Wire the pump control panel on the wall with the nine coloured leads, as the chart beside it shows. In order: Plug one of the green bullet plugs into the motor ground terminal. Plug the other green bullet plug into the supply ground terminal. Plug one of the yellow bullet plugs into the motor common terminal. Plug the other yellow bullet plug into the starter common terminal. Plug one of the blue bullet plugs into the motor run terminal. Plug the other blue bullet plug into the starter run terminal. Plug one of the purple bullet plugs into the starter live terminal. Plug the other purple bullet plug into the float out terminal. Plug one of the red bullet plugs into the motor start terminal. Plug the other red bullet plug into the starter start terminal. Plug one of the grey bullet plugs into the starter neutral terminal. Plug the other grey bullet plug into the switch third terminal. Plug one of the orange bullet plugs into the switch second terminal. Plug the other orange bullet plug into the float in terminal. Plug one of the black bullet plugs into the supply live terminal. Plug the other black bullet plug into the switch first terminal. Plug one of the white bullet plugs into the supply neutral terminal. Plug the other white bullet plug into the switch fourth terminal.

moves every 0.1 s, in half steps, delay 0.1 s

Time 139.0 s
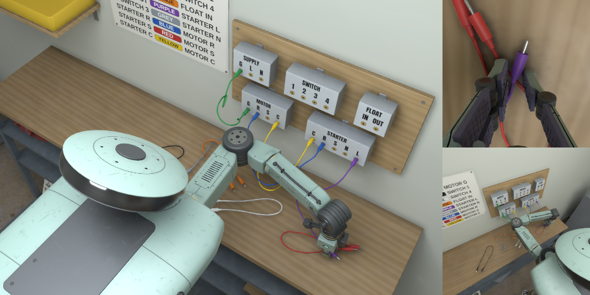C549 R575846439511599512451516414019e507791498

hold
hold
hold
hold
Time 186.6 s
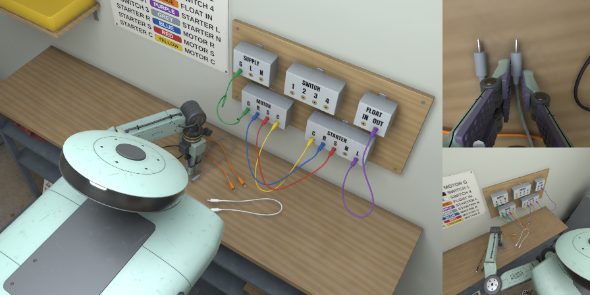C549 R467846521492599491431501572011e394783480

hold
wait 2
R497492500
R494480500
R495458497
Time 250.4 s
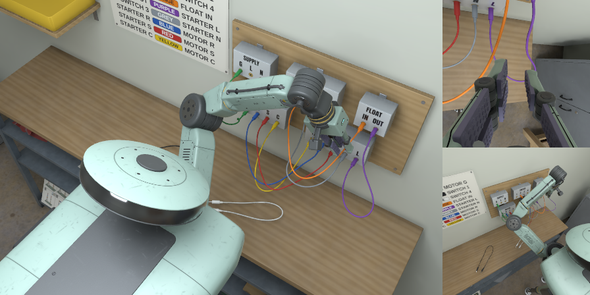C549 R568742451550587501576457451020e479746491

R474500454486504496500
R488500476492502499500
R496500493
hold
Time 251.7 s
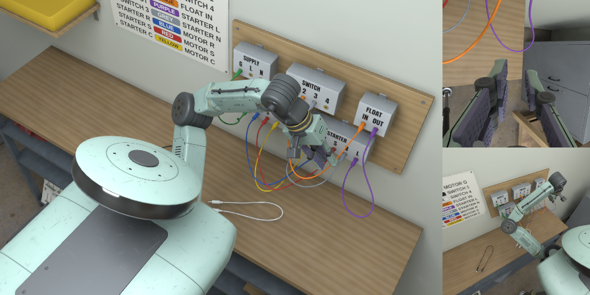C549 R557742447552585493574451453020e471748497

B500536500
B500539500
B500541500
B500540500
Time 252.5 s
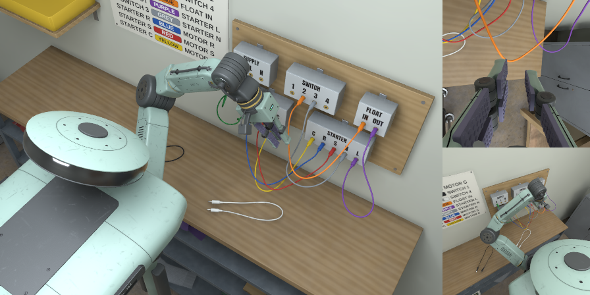C549 R529742466552585493574451453020e443748516

B499523500
B500517500
B500510500
hold
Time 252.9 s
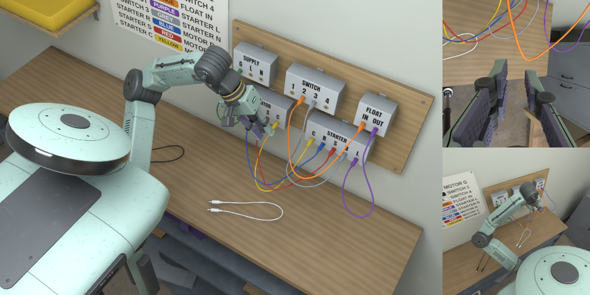C549 R521741471552585492574451453020e437748520

hold
hold
hold
hold
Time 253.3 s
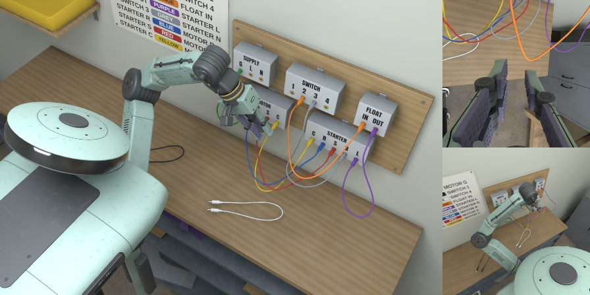C549 R521742471552585493574451453020e437748520

hold
R498500501500498500523
R484506509495492504500
R464516517491484508500
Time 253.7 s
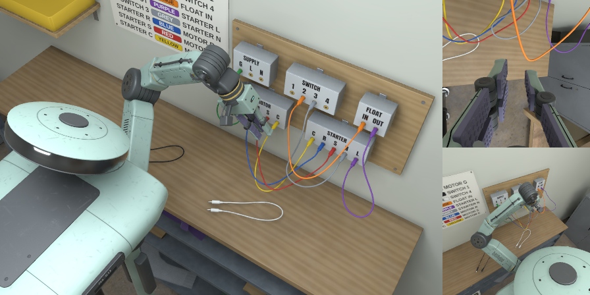C549 R520742471551586493575451456020e436748520

R435534531483468511500
R411550543477456516500
R395558552474448522500
R389562554474442525500e385538500
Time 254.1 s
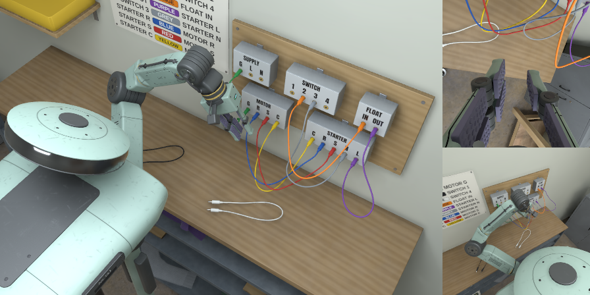C549 R502752480543590494589456488033e419755523

R389562554477442522500e379536490
R389562554480442522500e366526469
R389562554480440522500e358514447
R388562553481438524500e353500422
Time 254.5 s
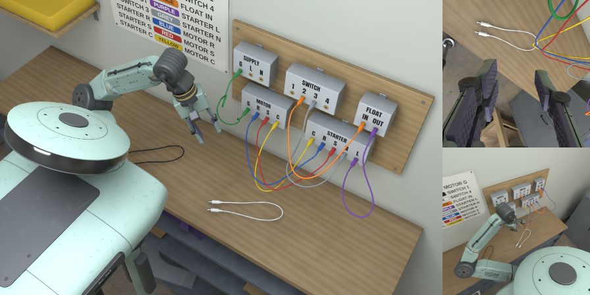C549 R478765492531595495589472535043e390762517

R389560551484440521500e366494406
R392562552487442522500e384492399
R394564555490442522500e407502408
R396568559491442521500e422494401
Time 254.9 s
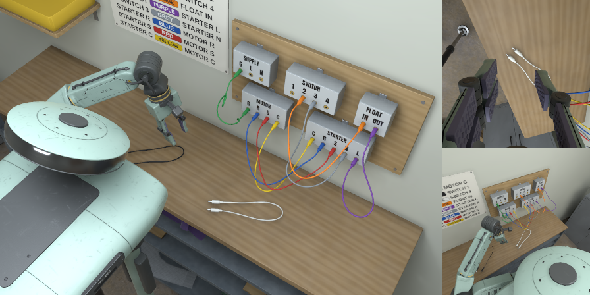C549 R455779503519598496568490573043e364762496

R402572561494446518500e435498411
R404576563497450518500e453510432
R409578563499452517500e466494435
R411578565499452517500e474482435
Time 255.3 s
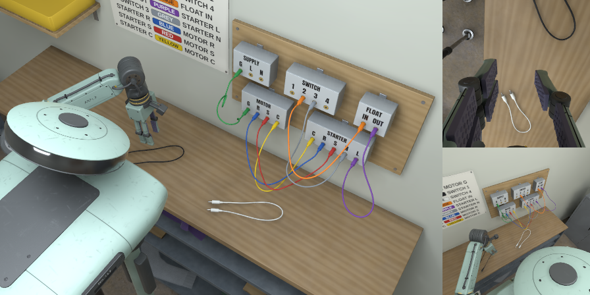C549 R434796517508600496535501594043e353762479

R409576566501452517500e481490453
R411578565503452516500e487506472
R410580567506452516500e489512483
R418578564506456516500e492512494
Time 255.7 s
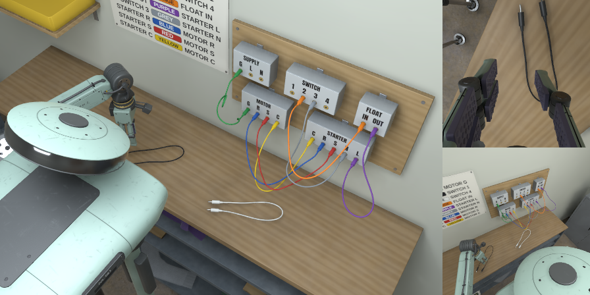C549 R414813530498600497499503600043e349763472

R439578554505464512500e497516505
R462574542505476509500
R485558528504488505500
R501538517
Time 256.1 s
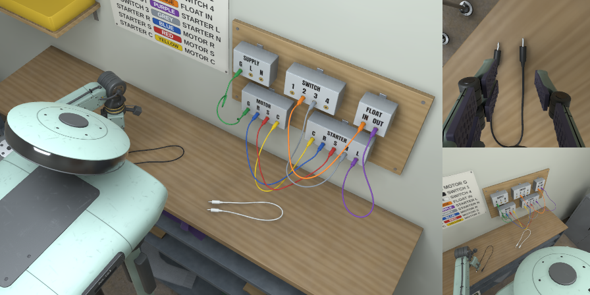C549 R404828539492600497479501598043e349767473

R506518508
hold
hold
hold
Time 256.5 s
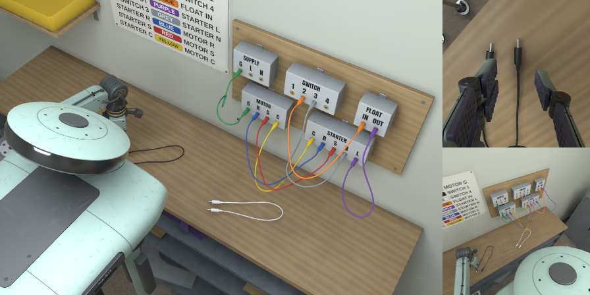C549 R405831540492600498480500598043e349768475

R501500502
hold
R501500502
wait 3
R501514502501500502479
R503530500
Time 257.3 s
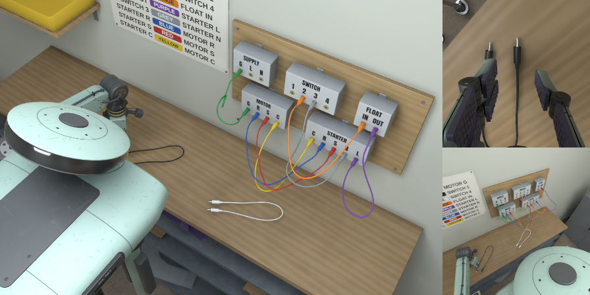C549 R405831540492600498480500598043e349769475

R504548502500498500500
R503558503e499522511
R501556502
R500542500
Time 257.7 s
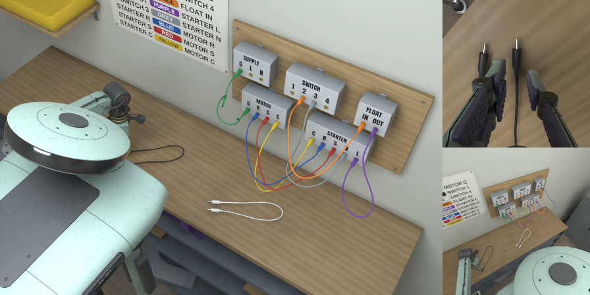C549 R406842541491600498479500598022e348774477

R500526500
R500514500
hold
hold
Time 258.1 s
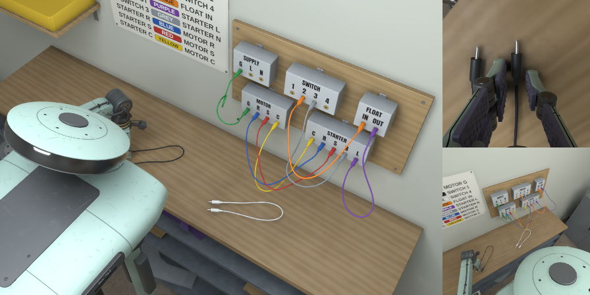C549 R406846541492600498479500598022e348776477

R500504500500500503479
hold
hold
hold
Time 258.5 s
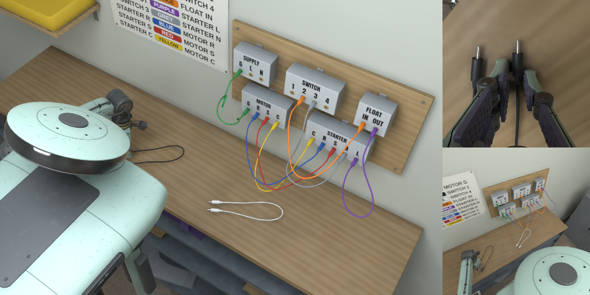C549 R406846540491600498479500598012e348775478

hold
hold
hold
hold
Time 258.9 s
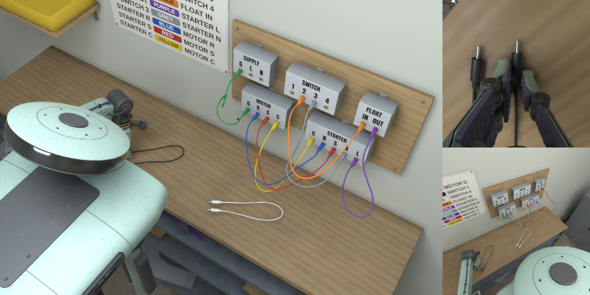C549 R406846540491600498479500598011e349775478

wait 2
R501492502
R503480500500502500500
R512456498499508498500
R522436495497516497500e506472500
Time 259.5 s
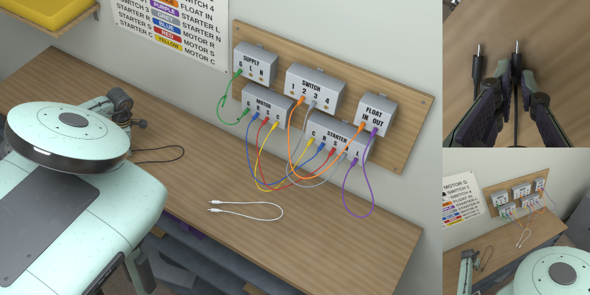C549 R407842540491600498481500598011e349774478

R539422491496532493500e511468507
R557414484497546490500
R570410478495558488500
R577410477494564487500
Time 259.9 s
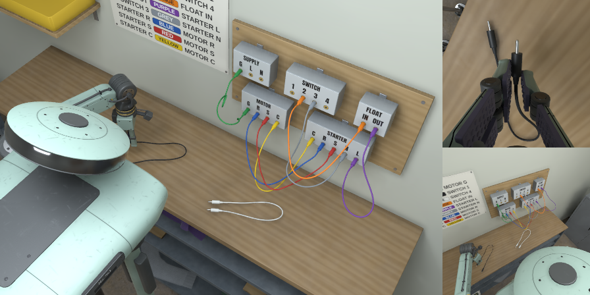C549 R418824537497600498512502599011e351768480

R580406474496568485500
R576408473497566484500e524486535
R571412469500564484500
R571410466500564484500
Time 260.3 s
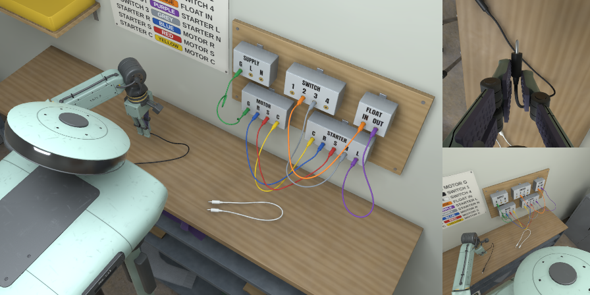C549 R435803531506600496559499581011e356765487

R567412465503562485500
R566410463503564485500
R563412460504562483500e538486542
R564412462504562483500e543482542
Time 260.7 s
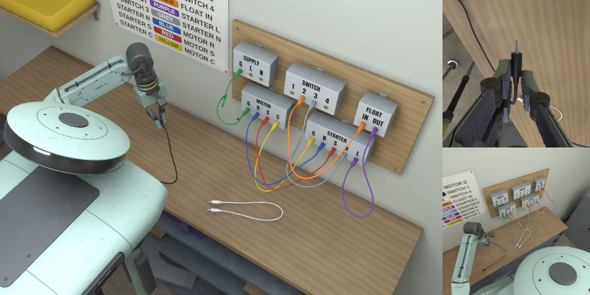C549 R448784523515599495588489547011e364763496

R564414462507560484500
R566420463508556485500
R566424463510554484500
R567428465510554484500
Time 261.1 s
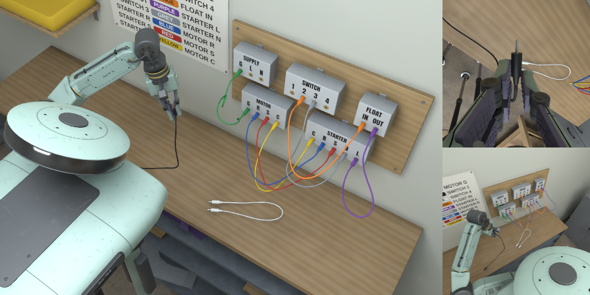C549 R462767515523597493597477505011e375759505

R567430465511552483500
R565434466511550483500e563476531
R569438470511546483500
R575442481510540484500
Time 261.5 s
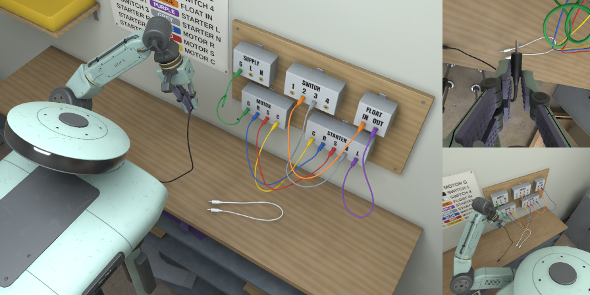C549 R477752508532594491588467467011e389753512

R582456499508530488500
R587470513506522492500
R583486527505514493500e568484516
R575500539503508495500e554492512
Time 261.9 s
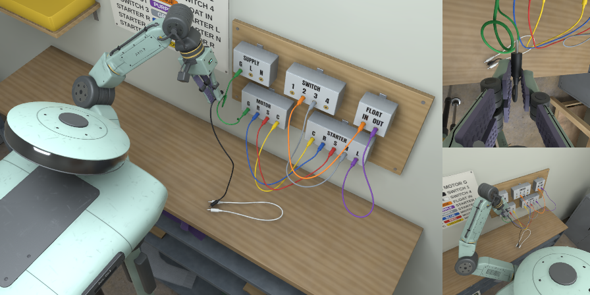C549 R494745509536593489578464450011e406749517

R561514551503504497500e544500512
R549522558e537506513
R537522553503498500500
R527518545504498502500
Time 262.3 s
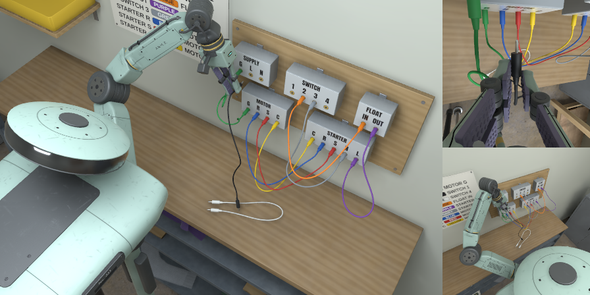C549 R505748520536593489577464447011e415749520

R520512530
R513506518
R505502509
hold
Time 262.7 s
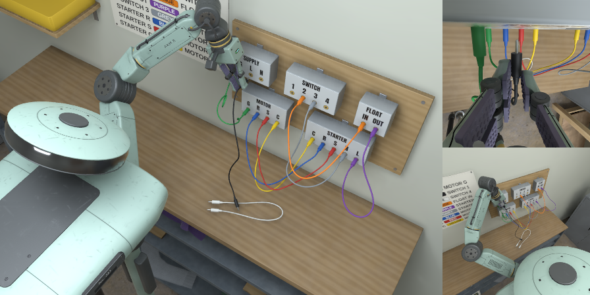C549 R508750525535593490578465447011e417750520

hold
hold
hold
hold
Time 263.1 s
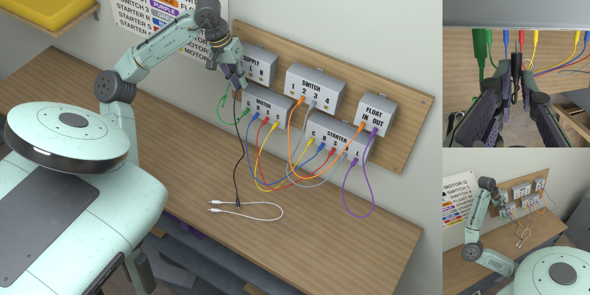C549 R508750525535593491578465447011e417750520

R499500498
hold
hold
hold
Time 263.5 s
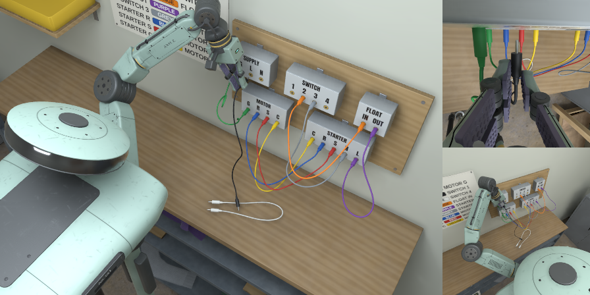C549 R508750525535593491578465447011e417750520

hold
hold
hold
hold
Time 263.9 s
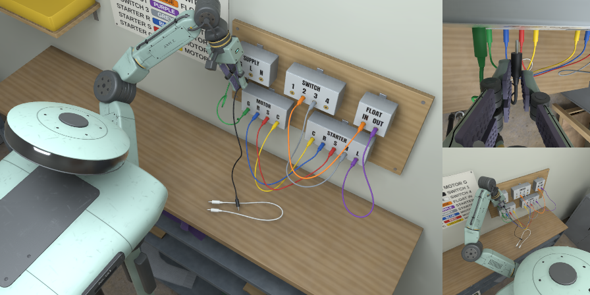C549 R508750525535593491578465447011e417750520

hold
R500500503498498501500
R504500507
R508498509498498501500
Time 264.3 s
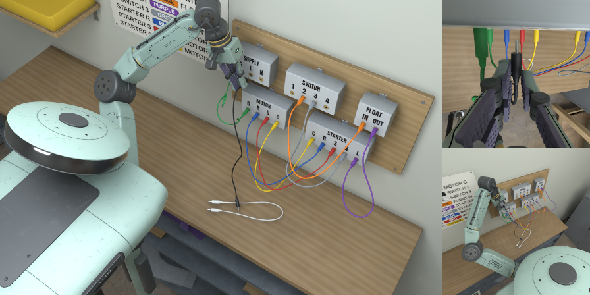C549 R508750525535593490578465448011e418750520

R508498509
R506500508
R505502509
R506500510
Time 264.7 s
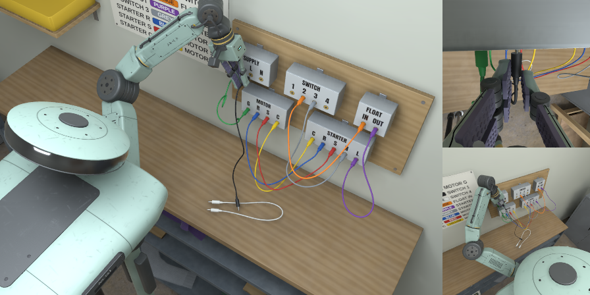C549 R510750527534593490579465449011e420749521

R506500510
R506500510
hold
hold
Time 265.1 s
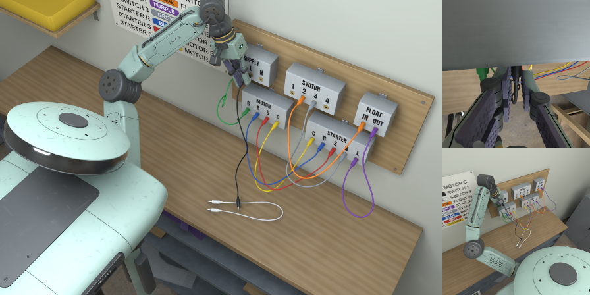C549 R511749529534593490579465449011e421749521

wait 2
R504502507
R506502510
R509502514
R510502515
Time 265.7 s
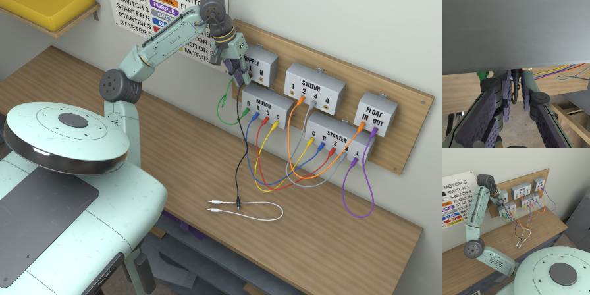C549 R511749529534593489579466449011e422749521

R511502517
R511502517
R511502517e502494496
Re497494497
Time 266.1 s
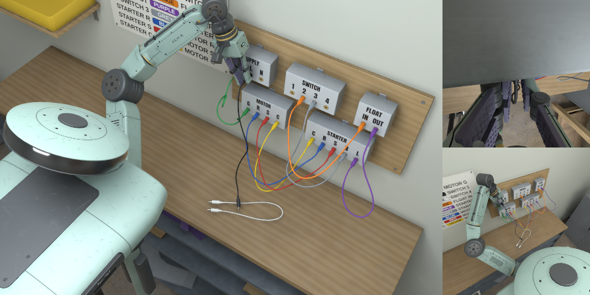C549 R512749530533594488579466448011e424749520

R510502515
R507504512
R505504509
R505502506
